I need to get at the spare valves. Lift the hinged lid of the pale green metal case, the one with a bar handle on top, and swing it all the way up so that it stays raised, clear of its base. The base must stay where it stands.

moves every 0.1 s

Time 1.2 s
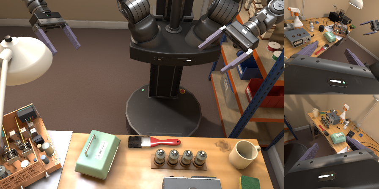C550 R430631411556556439454460421110e443578518 L559626394421546460449486585110e625559497

R501499500 L501500500
R501500499501501500500
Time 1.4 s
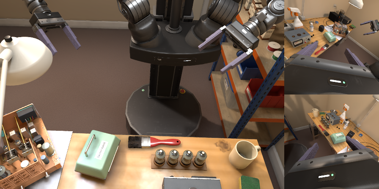C550 R430631411556556439454460421110e443578518 L559626394421546460449486585110e625559497

R502501496501503499496
R503503492502506498500
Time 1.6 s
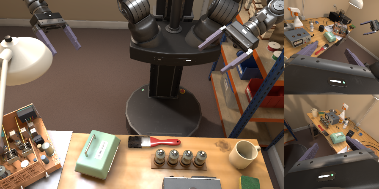C550 R430632410555556438451462422110e443578518 L559627394421546460449486585110e625559497

R505506487505510498492
R506508483507513497500
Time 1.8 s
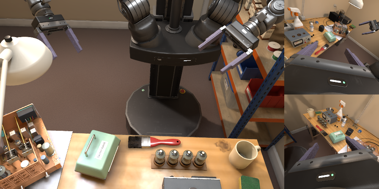C550 R431633406551558436443466425103e445576517 L559626394421546460449486585110e625559497

R507509480507515497491
R507511479507516497500
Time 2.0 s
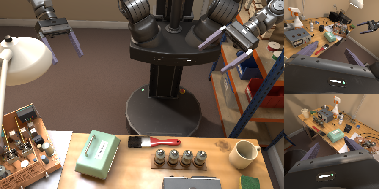C550 R433636402544560434434472430098e447572515 L559627394421546460449486585110e625559497

R507512479507516496495
R507512479507516496500
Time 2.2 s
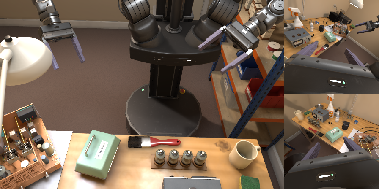C550 R434639397538563432425478438093e449569512 L559627394421546460449486585110e625559497

R507513479508516496496
R507514479508516496500
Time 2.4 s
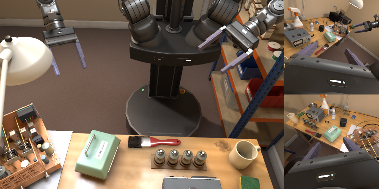C550 R436642392532566432417485446089e452566508 L559627394421546460449486585110e625559497

R508514478507516497495
R508514478507516497500
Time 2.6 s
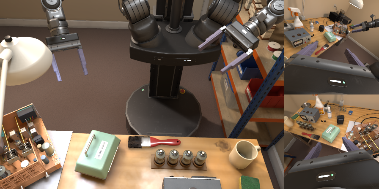C550 R438645387525569432411490456084e454563503 L559627394421546460449486585110e625559497

R508515478508517496495
R508516477508517496500
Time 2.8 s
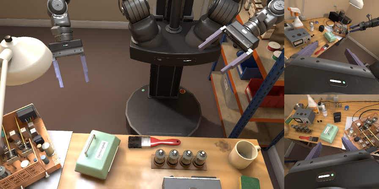C550 R439648383520572434406494465079e456560497 L559627394421546460449486585110e625559497

R508517477507516497495
R509517477507516497500
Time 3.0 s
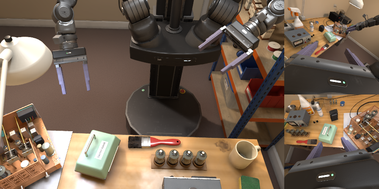C550 R441653377513576437402499480074e459558489 L559627394421546460449486585110e625559497

R510517476507516496494
R510519474507516496500
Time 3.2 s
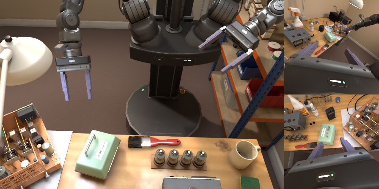C550 R443657371508580440400503492068e461557481 L559627394421546460449486585110e625559497

R510520473507516496497
R512521470508516496500
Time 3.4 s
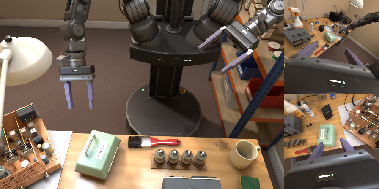C550 R445661366504582443400506502065e464557472 L559627394421546460449486585110e625559497

R513523468508516496500
R513523469506514497500
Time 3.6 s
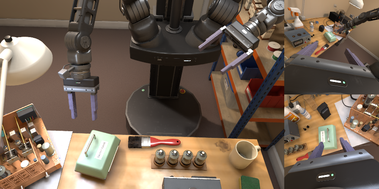C550 R449668357499586449402509517065e469559459 L559627394421546460449486585110e625559497

R511519474504511498500e530511457
R508513481502507499500
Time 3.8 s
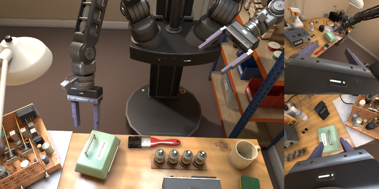C550 R451672351497588452403510524065e476561450 L559627394421546460449486585110e625559497

R505507488501503500500
R502503495
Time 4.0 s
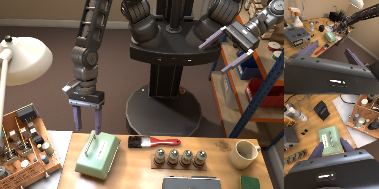C550 R452673349496588453404510526065e479563445 L559627394421546460449486585110e625559497

R501500499500501500500
hold
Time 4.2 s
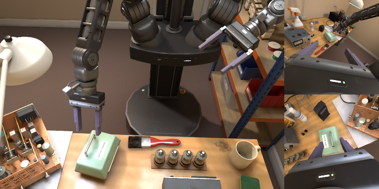C550 R453673349496588453404510527065e479563445 L559627394421546460449486585110e625559497

hold
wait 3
R499498502
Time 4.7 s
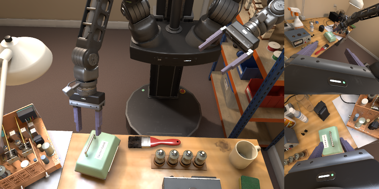C550 R452673349496588453404510527065e479563445 L559627394421546460449486585110e625559497

hold
hold
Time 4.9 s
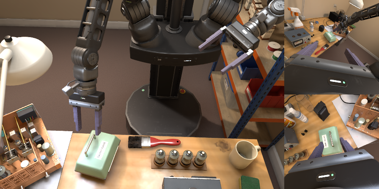C550 R452673349496588453404510527065e479563445 L559627394421546460449486585110e625559497

R500500501500500500495
R500504499
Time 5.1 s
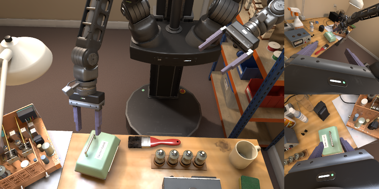C550 R452673349496588453404510527065e479563445 L559627394421546460449486585110e625559497

R500509496
R500517491499499500495
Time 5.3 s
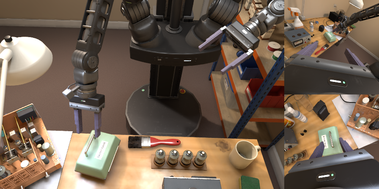C550 R452676347496588453404510526057e479564443 L559627394421546460449486585110e625559497

R500523488
R500521489500500499495
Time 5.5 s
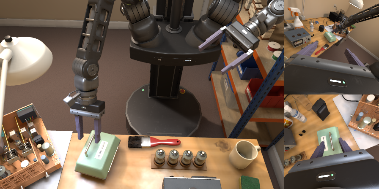C550 R452681345496588453404510526057e478567439 L559627394421546460449486585110e625559497

R500516492
R500510495499500500495
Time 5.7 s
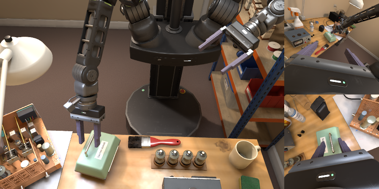C550 R452685343497588453404510526048e477570436 L559627394421546460449486585110e625559497

R500506498
R500502499500500500495
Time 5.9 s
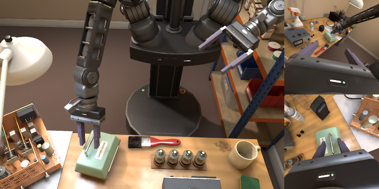C550 R452687342497588453404510526043e476571435 L559627394421546460449486585110e625559497

hold
R501499501499500500495 L500499501
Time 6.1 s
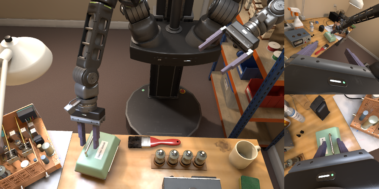C550 R452687342497588453404510526038e477571434 L559627394421546460449486585110e625559497

hold
R500498501500500500495
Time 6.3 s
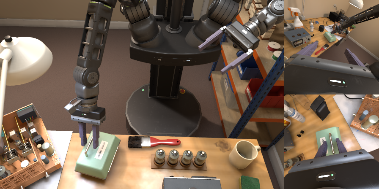C550 R452687342497588452404510526033e476571435 L559627394421546460449486585110e625559497

hold
R500499501500500500495
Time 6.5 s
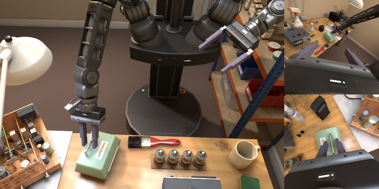C550 R452686342497588452404510526028e477571435 L559627394421546460449486585110e625559497

hold
R500499501500500500495
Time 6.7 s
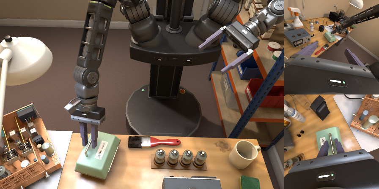C550 R452686342497588452404510526027e476571435 L559627394421546460449486585110e625559497

hold
R500499501500500500495
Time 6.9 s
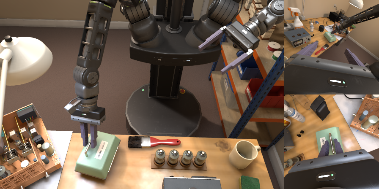C550 R452686342497588453404510526018e477571435 L559627394421546460449486585110e625559497

hold
R500500501500500500495
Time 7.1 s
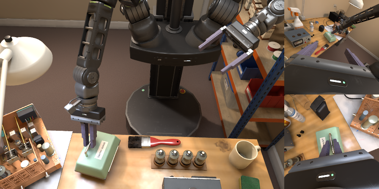C550 R452686342497588453404510526013e477571435 L559627394421546460449486585110e625559497

hold
R500499500500500500497
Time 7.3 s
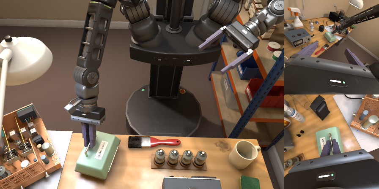C550 R452687342497588453404510526012e477571435 L559627394421546460449486585110e625559497

hold
R499499501499500500497
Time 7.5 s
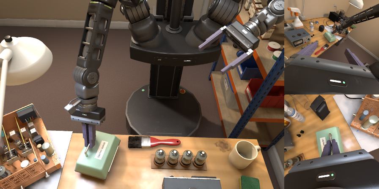C550 R452686342497588453404510526008e477571434 L559627394421546460449486585110e625559497

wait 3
R500499501
hold
hold
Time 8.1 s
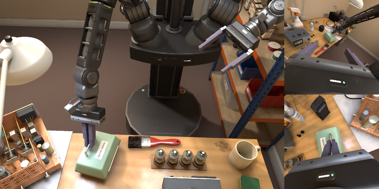C550 R452686342497588452404511526007e476571435 L559627394421546460449486585110e625559497

R501497501500500501500
R503494500501500502500
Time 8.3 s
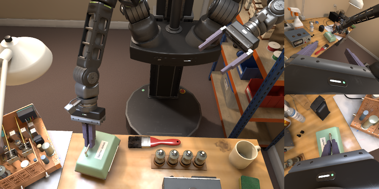C550 R452686342496588453404510526007e477571435 L559627394421546460449486585110e625559497

R507490499501500502500
R512487497501499503500
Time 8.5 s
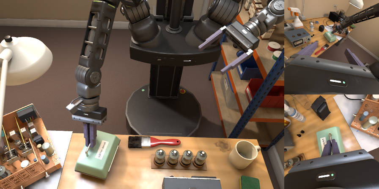C550 R454685342495588453404508526007e480570435 L559627394421546460449486585110e625560497

R518485496501499504500e534497498
R524483494501500505500e544499498
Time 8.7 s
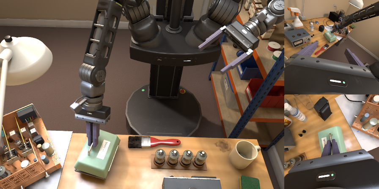C550 R457682341492589454403505526008e487570434 L559626394421546460449486585110e625560497

R527485493501500505500e547503498
R528489493501500505500e548508497
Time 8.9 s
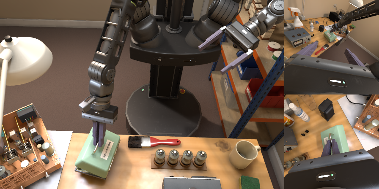C550 R462679340489589455403501526008e498570434 L559627394421546460449486585110e625560497

R529494493501500505500e548512497
R529498493501499505500e547517497
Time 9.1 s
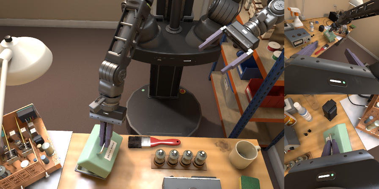C550 R469677337484589456404496526008e509572434 L559626394421546460449486585110e625560497

R530502493501499505500e545522497
R530505493501500505500e543526497
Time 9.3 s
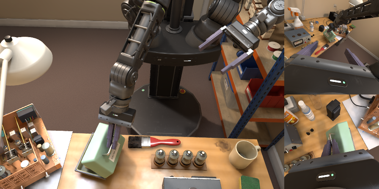C550 R476676336481588457404491526008e520577434 L559627394421546460449486585110e625560497

R528509493502500504500e538528497
R526512494502499504500e533530498
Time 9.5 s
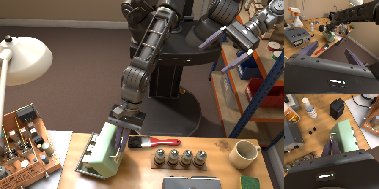C550 R481678334478588458404488526008e529583433 L559626394421546460449486585110e625559497

R523514494501499504500e528530499
R520515495501499504500e522527499
